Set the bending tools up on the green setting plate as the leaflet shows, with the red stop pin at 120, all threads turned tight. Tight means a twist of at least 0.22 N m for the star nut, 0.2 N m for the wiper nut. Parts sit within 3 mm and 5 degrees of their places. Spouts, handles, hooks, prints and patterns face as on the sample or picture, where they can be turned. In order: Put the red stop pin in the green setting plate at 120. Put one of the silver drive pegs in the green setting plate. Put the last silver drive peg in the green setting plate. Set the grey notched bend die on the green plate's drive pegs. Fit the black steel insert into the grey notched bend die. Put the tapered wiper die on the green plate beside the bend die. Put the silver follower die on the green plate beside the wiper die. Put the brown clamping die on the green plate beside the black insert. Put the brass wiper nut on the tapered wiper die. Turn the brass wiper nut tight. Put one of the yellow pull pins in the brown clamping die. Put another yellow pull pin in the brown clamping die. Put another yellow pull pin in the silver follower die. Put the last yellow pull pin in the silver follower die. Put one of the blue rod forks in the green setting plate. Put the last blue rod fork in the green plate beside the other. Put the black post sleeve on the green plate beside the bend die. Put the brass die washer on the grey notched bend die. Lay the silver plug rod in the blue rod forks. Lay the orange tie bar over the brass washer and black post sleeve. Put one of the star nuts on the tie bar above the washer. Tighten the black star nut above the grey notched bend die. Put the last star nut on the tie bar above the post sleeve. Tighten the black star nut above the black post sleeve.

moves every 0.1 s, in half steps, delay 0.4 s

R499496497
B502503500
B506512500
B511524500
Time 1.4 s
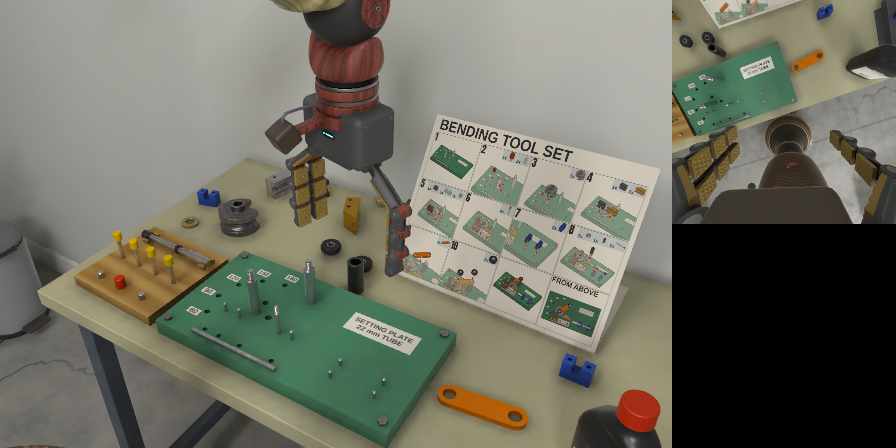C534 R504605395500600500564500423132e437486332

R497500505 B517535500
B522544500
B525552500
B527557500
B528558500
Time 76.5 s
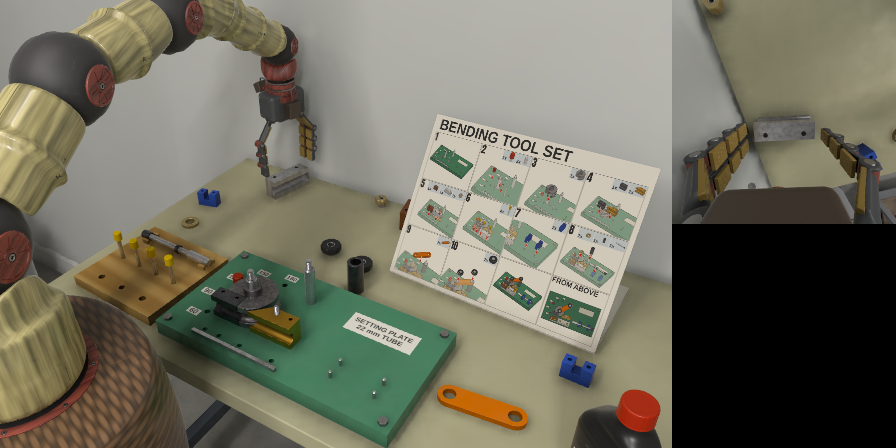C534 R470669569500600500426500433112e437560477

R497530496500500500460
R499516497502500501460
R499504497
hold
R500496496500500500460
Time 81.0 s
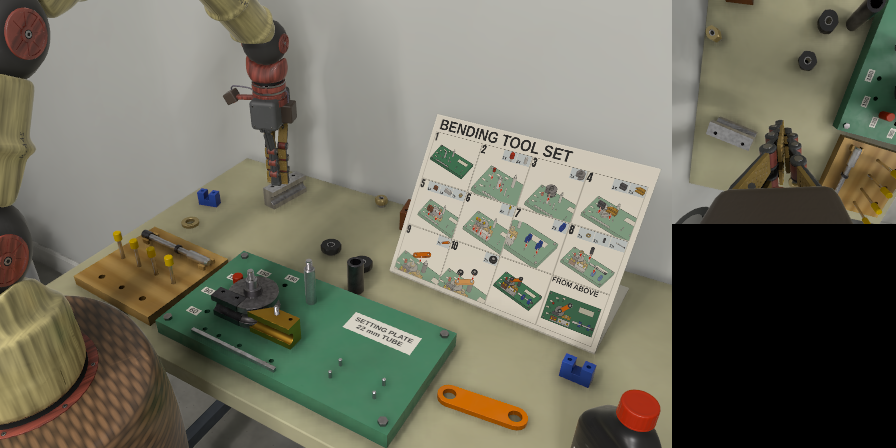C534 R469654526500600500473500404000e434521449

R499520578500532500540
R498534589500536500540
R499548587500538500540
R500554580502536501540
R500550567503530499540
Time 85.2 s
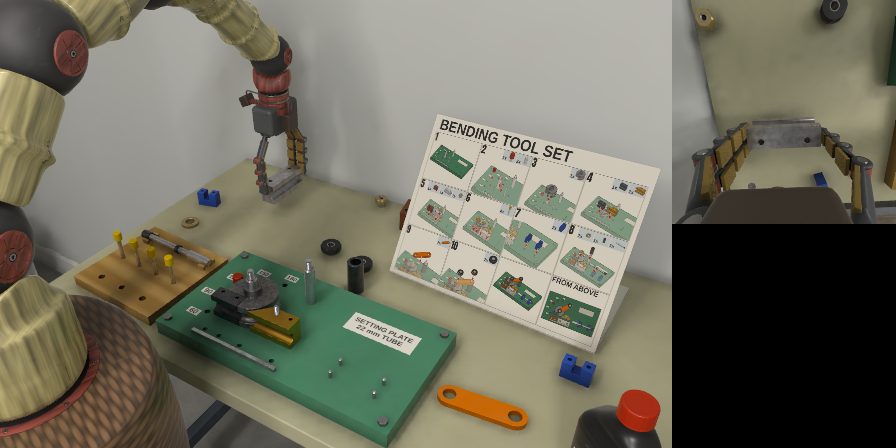C534 R468665544500600501449501414104e436534461

R499448394498460499500
R499448394498460499500
R499448394497462501500
R500448393497462501500
R500454393497460501500
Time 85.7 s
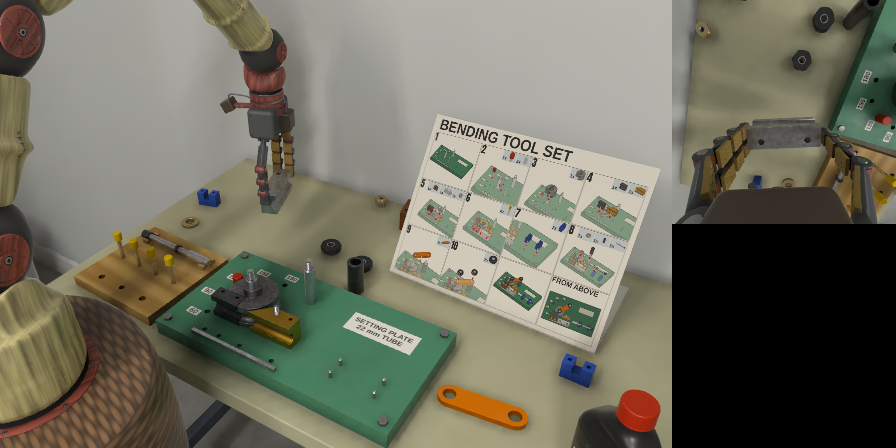C534 R468655519500600501479501402104e434518446

R500462393498460499500
R499474394498462499500
R499484394497462501500
R501490395497460501500
R501492395500460500500
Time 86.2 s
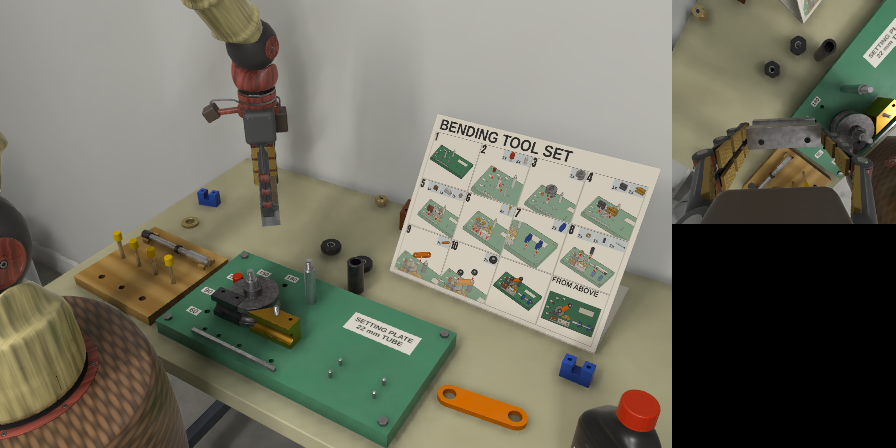C534 R467644489500600501519501402104e428501421

R500492393500460500500
R498490392498462499500
R500490393498462499500
R499496394497462501500
R499510403497464501500
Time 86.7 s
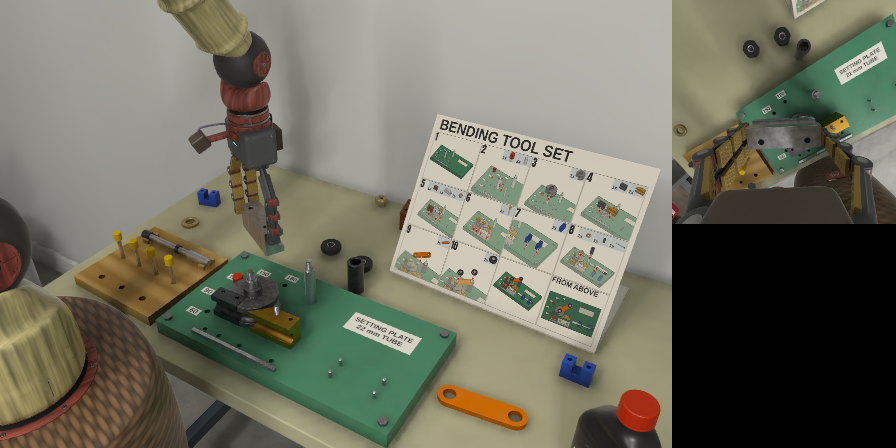C534 R467642464500600501550501413104e425496407

R500528415498468499500
R501550440498478499500
R502568465498488499500
R501574485
R500568496
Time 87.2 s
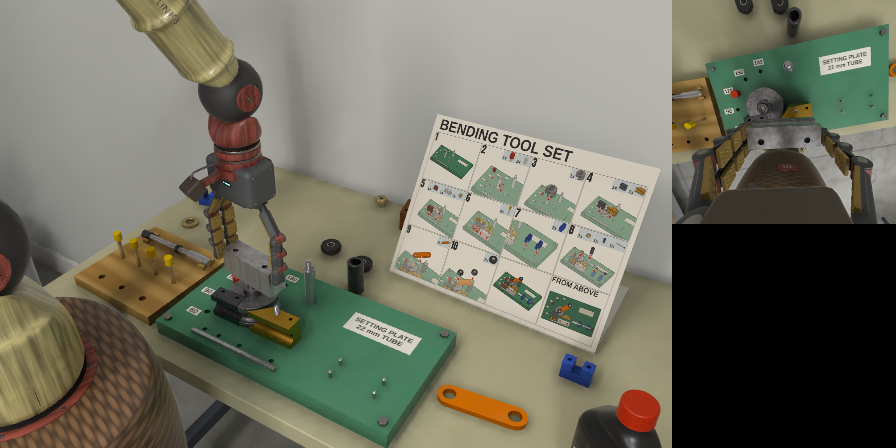C534 R466645435500600501579501438104e420493392

R499546497500500500500
R499522497
R499504497
hold
hold
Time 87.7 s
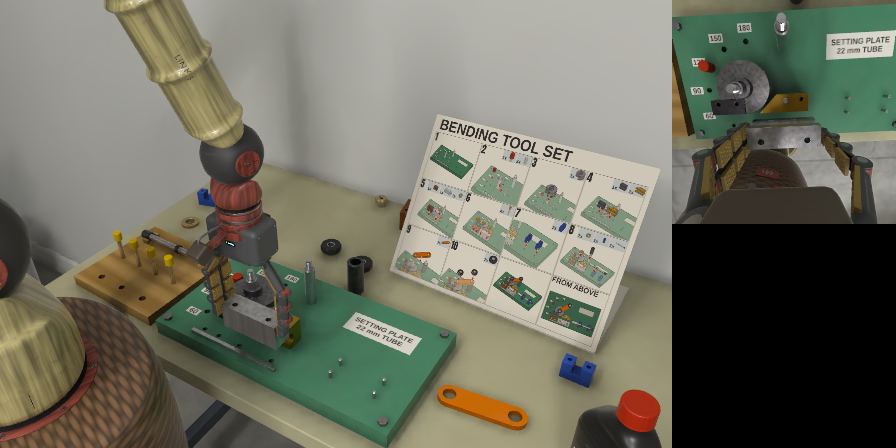C534 R466662428500600500583500445104e431499400

hold
hold
R500494496
R498496495
R498496495
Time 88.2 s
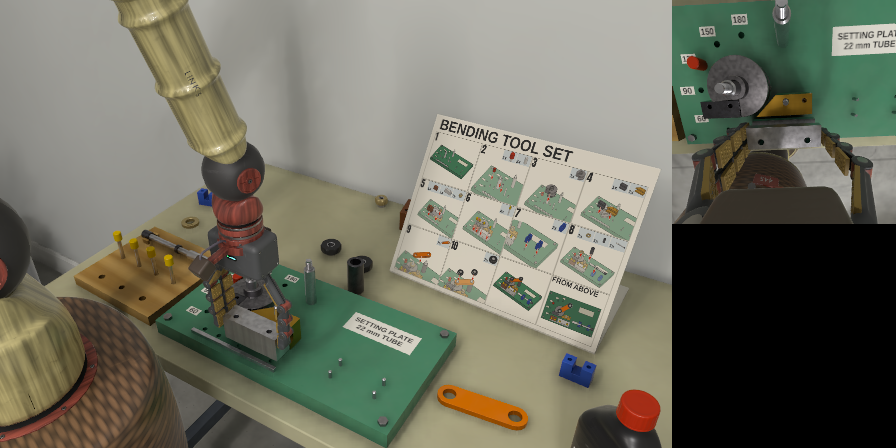C534 R466666428500600500583500445104e434502402

R500496496
R500498496
R499500497
R499500497
R499500497
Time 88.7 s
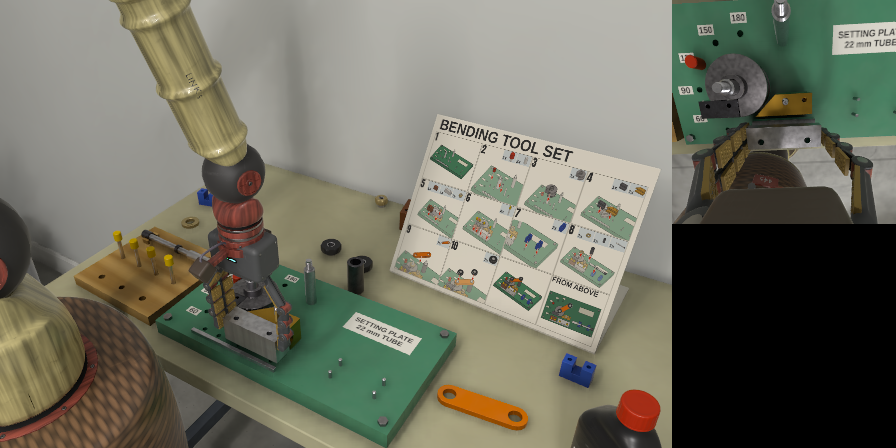C534 R466667428500600500583500445104e434502402

R499500497
R499498497
R499496497
R499496497
hold
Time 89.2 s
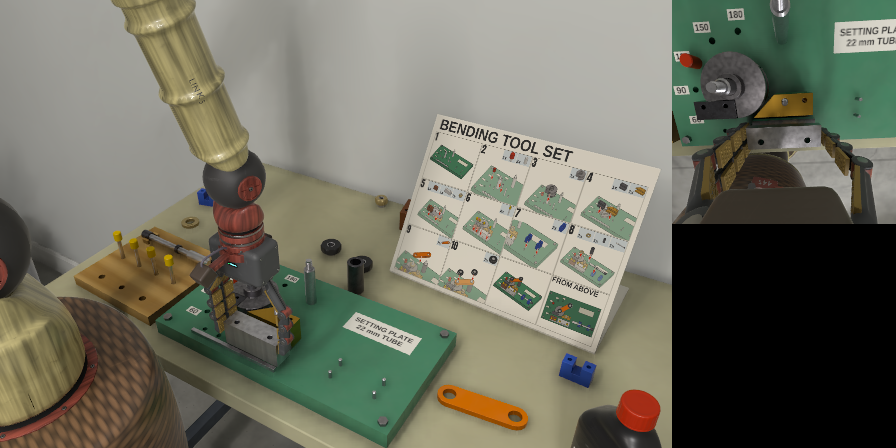C534 R466670428500600500583500445104e436504404

hold
hold
R501496498500500500510
R501498498500500500508
hold
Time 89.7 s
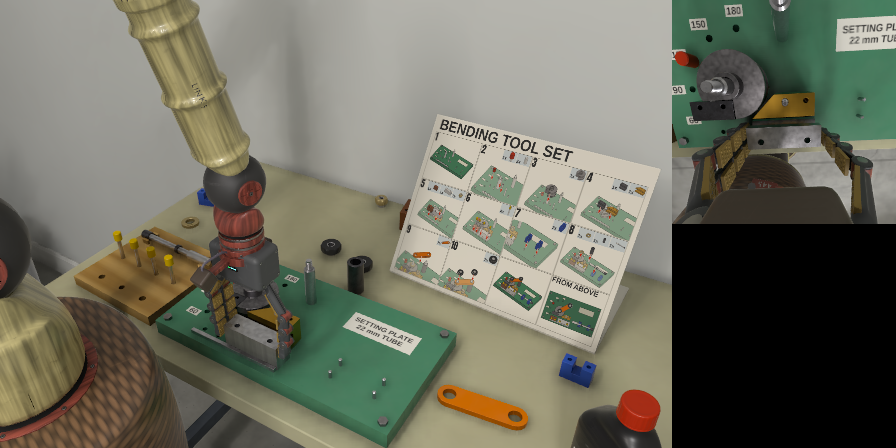C534 R466671428500600500583500445104e437504404

R499496497
hold
hold
hold
hold
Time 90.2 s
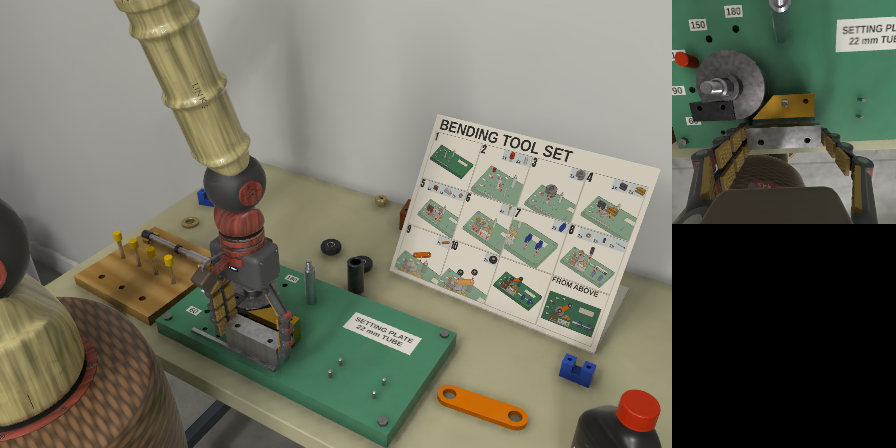C534 R466671428500600500583500445106e437505405

hold
R499488497
R499476497
R501452498
R501434498500500500460
R504420504500502500460
R506422510500504500460
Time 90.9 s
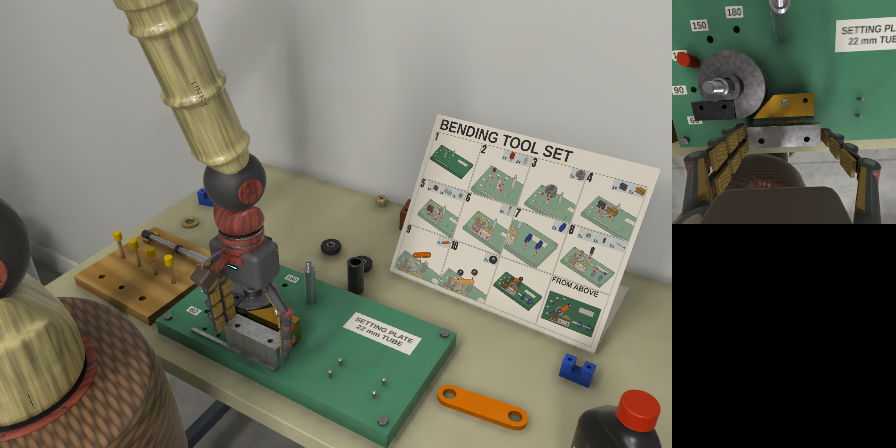C534 R466669428500600500583500445112e435503403

R521432529500512500500
R536450549502520501500
R553472573503528499460
R561490584503534499500
R563498589503536499500
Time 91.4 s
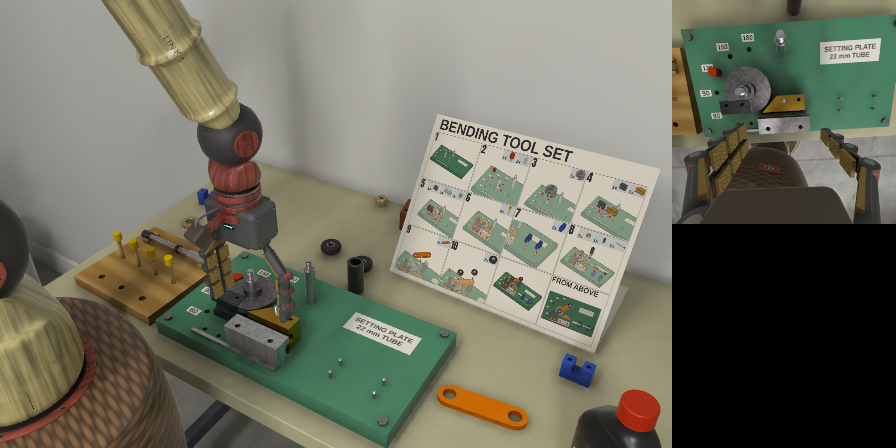C534 R468651430501600500581500441107e424494394

R561500589504536497500
R562502587503536495500
R562508587502536496500
R563514589504536497500
R563520589504538496500
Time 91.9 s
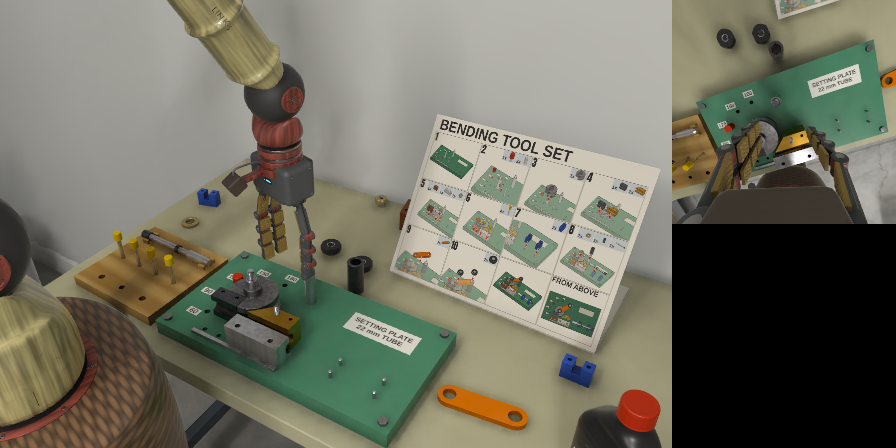C534 R484648453502600501560500420067e434498406

R563520588503538495500
R562520587503536495500
R563518588504536496500
R562520587503536495500
R564520588503536495500
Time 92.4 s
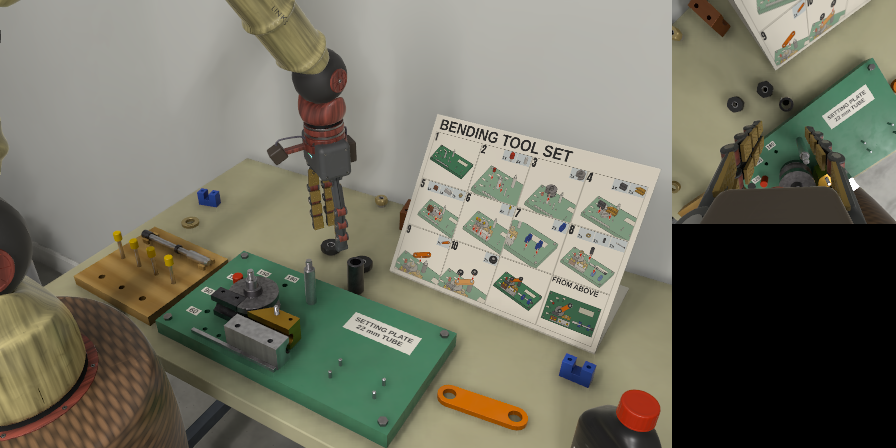C534 R499652475505600501533499405067e443506419

R563520588503536495500
R563520588503536495500
R561520589502536496500
R562520587502536496500
R562518582501534494500
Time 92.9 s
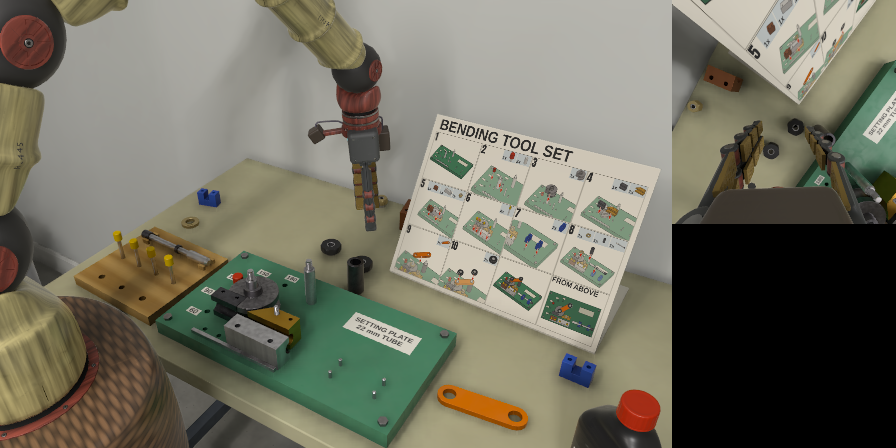C534 R518658501508600499496499400067e457525439

R551518568501528494500
R538516553502522496500
R522508531504514497500
R510502512
hold
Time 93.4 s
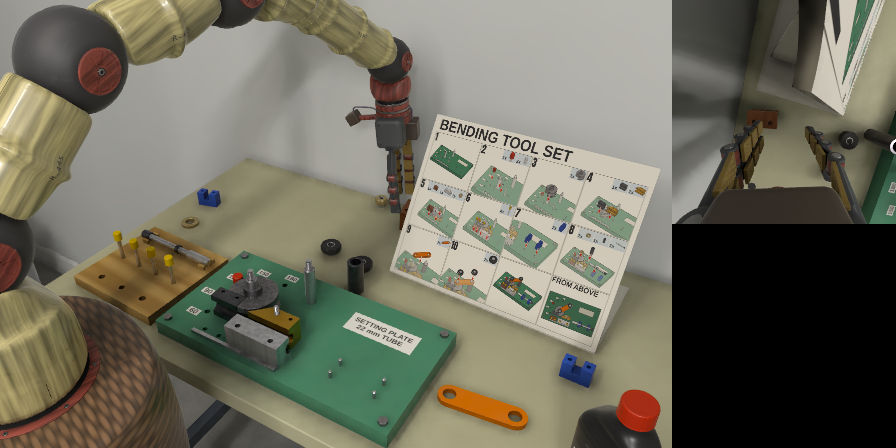C534 R532663522510599495467499405067e464544452

R499496497501500498500
hold
R501498498
hold
hold
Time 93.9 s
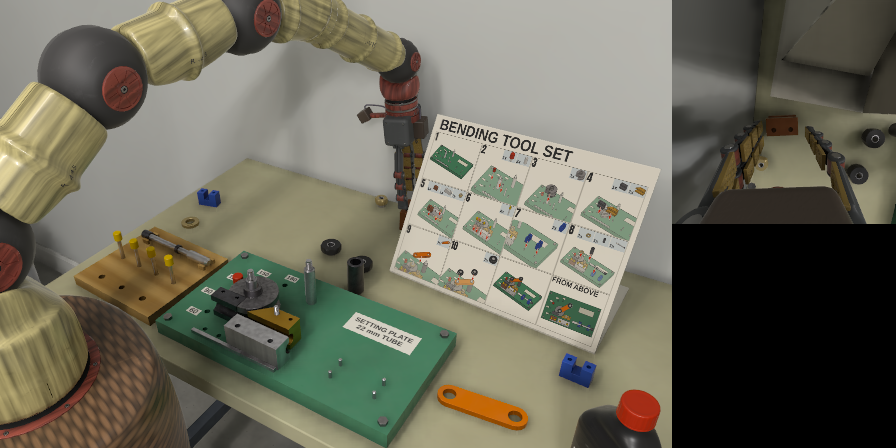C534 R537666528511599495459500409067e467554457

R498494495
R498494495
hold
R500496496
hold
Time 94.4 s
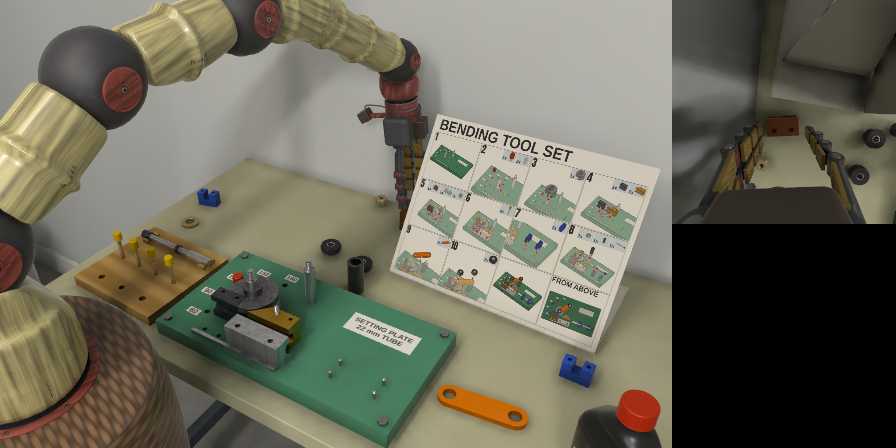C534 R537666528511599495459500409067e467555457

hold
R499500497
R501506498
R503516499
R503522499
R501528498
R499526497500500500460
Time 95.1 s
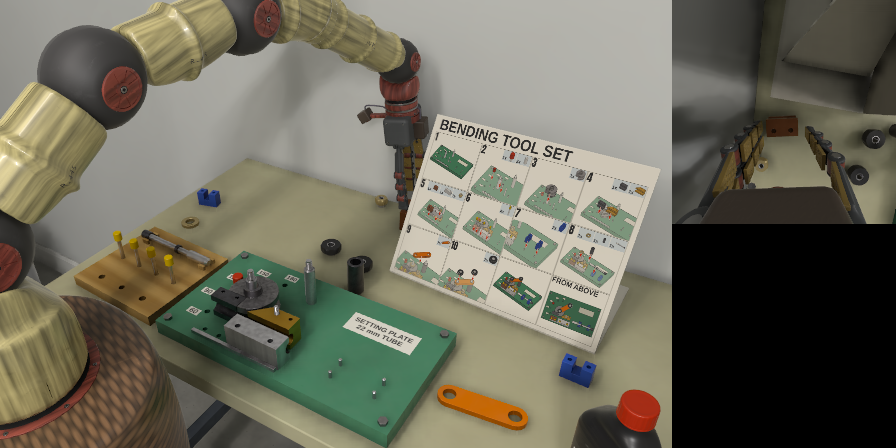C534 R537666528511599495459500409067e467554457

R499516497500500500460
R497508496500500500460
hold
hold
R499496497502500501460
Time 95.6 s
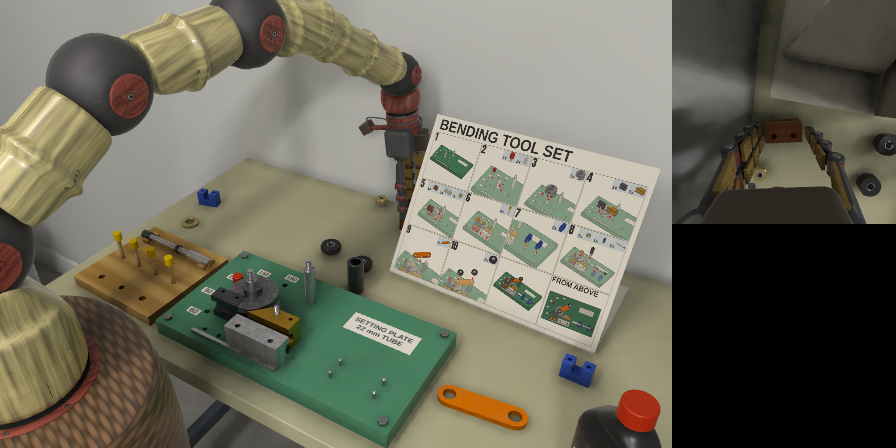C534 R538674529511599495459500409067e469560458

R500496496502500501460
R500496496500500500490
R499496497500500500490
R499496497500500500490
hold
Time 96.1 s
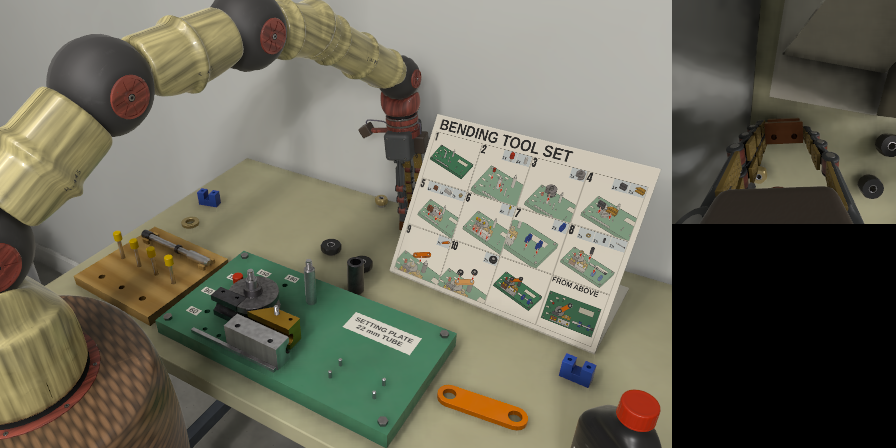C534 R537674529511599495459500409057e469560458

hold
hold
hold
hold
R499492497
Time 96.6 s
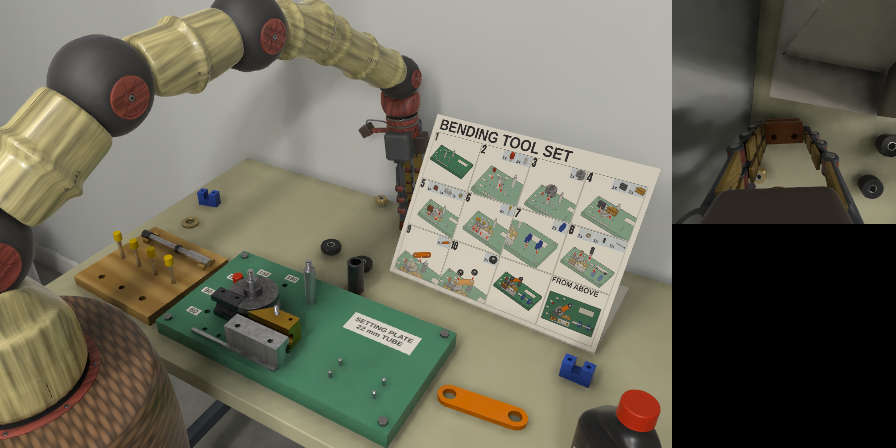C534 R537674528511599495459500409057e469561458

R500486496
R498474495
R492460489501496498500
R475450474501488498500
R457448456500482500500
R441448439500476500500
R430450429499470502500
R426454425499466502500
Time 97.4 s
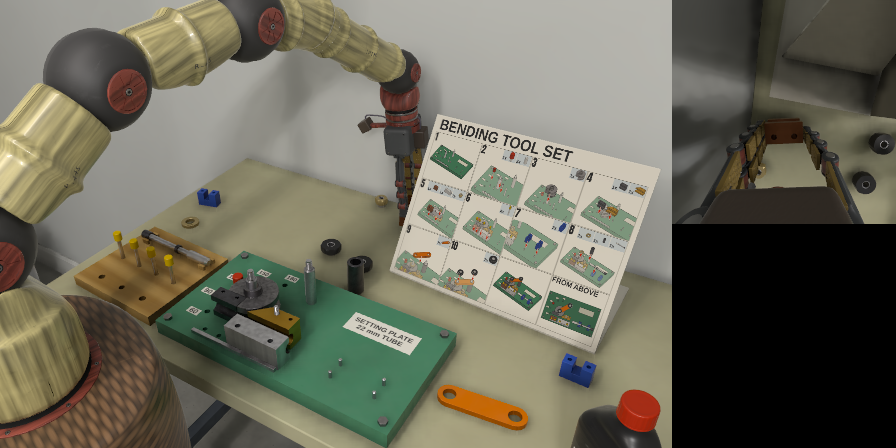C534 R535669526512599496463500407057e466553456

R426454425499466502500
R424454424497466501500
R424454424497466501500
R422454423497466501500
R422454423499466502500
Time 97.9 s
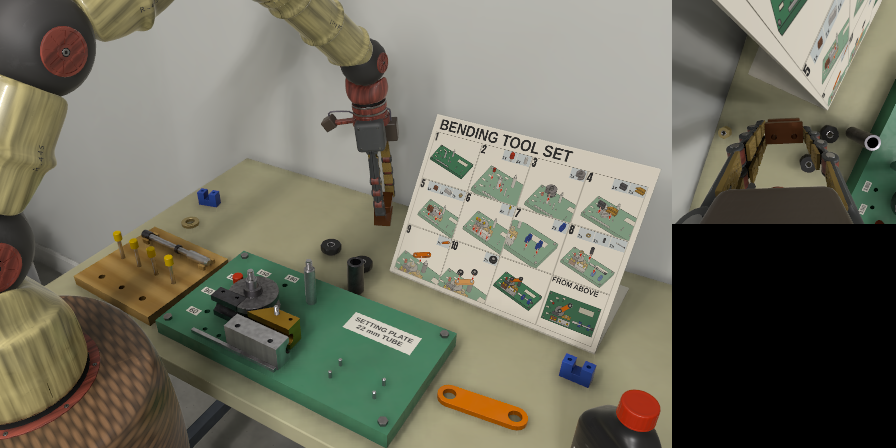C534 R519659511513599500486501401057e457532446

R424454424499466502500
R424454424499466502500
R424456424497466501500
R423458426497466501500
R423468426497466501500
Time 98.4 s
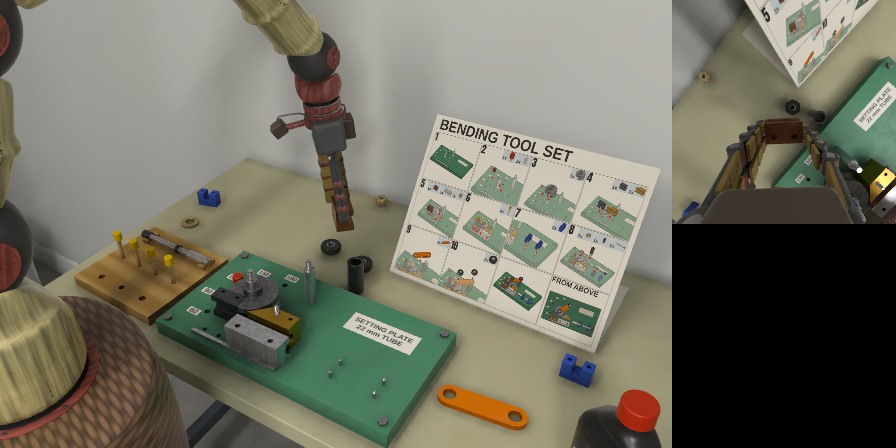C534 R497647489513599504521501402057e440508425

R424476424499466502500
R424486424499466502500
R424490424499466502500
R424494424497466501500
R424494424497466501500
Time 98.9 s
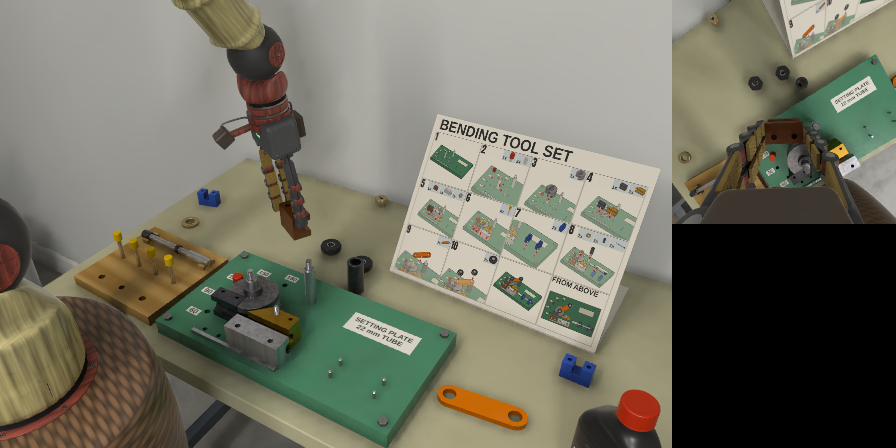C534 R478640472512599506548500412057e427497410

R425496427499468502500
R429502431499468502500
R442520442499474502500
R459538457499482502500
R479558476499490502500
